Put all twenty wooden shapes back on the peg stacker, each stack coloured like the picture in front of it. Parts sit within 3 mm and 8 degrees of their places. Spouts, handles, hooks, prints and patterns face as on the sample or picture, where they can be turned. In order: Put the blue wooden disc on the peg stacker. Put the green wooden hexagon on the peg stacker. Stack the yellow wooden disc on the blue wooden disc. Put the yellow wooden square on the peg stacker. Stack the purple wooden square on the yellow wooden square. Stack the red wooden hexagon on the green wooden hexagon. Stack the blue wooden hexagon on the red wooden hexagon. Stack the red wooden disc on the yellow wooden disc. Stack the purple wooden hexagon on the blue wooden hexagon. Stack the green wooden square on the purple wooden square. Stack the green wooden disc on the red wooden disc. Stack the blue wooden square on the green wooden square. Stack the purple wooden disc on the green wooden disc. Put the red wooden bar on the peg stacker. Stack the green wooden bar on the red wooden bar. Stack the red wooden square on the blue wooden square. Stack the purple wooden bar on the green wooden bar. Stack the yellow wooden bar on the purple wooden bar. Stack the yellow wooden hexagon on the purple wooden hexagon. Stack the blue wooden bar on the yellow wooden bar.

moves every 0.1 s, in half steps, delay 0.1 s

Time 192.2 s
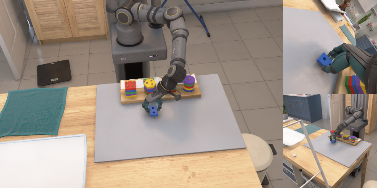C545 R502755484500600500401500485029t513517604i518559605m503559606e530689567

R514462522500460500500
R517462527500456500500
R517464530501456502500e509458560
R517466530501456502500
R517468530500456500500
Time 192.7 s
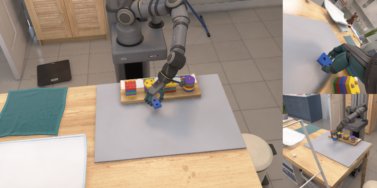C545 R506747489500600500410500456029t513517604i518559605m503559606e533679578

R518468531500456500500
R518468531500456500500
R518468531500456500500
R521470532500456500500
R521472532500456500500
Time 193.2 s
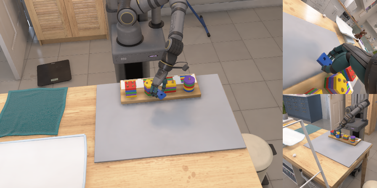C545 R510740496500600499430499428029t513517604i518559605m503559606e531668591

R521472532500456500500
R520474535502456499500
R520474535502456499500
R521476536500456500500
R521478536500456500500t500514497m501494498
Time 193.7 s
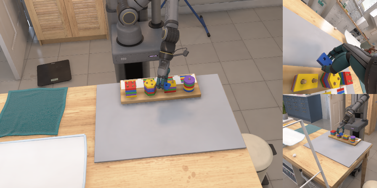C545 R515734503500600500459500409029t513517604i518559605m503559606e522654600

R524482537500456500500
R524488537500456500500
R523498535500458500500
R518508531500462500500
R514518522503468500500
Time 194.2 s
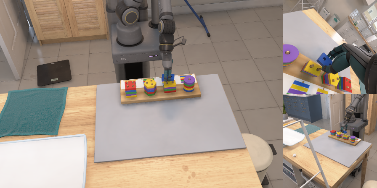C545 R521731512500600499492499400029t512517604i518559605m504559605e509644605

R507520513503474500500
R502516503502482499500
R500510500
R500504500499494498500
R497502500500498500500
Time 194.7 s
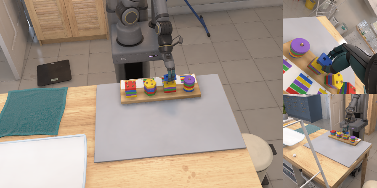C545 R523734515500600500511500401029t512517604i518559605m504559605e501639601

hold
hold
hold
R499502498500498503500
R499504498500496503500
R499512498
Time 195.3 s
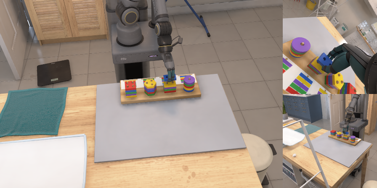C545 R523735515500600500512500401029t512517604i518559605m504559605e501639600

R499518498
R497526500
R497528500
R497524500
R499518498
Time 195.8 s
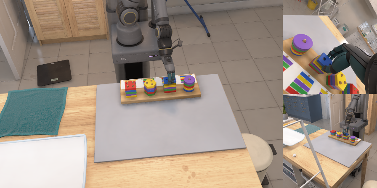C545 R523739515499600500513500401029t512517604i518559605m504559605e503640597

hold
hold
hold
R499498498t500510498i500494499m500495498
Rt500503500i500498500m500498500
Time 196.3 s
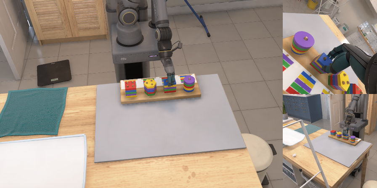C545 R523741515499600500513500401029t512517604i517559605m504559605e503641596

Rt500499500i500501500m500501500
R499496498t500499500i500501500m500502500
R499490498t500499500i500502500m500502500
R499480498t500498500i500503500m500503500
R500458500t500495500i500506500m500507500
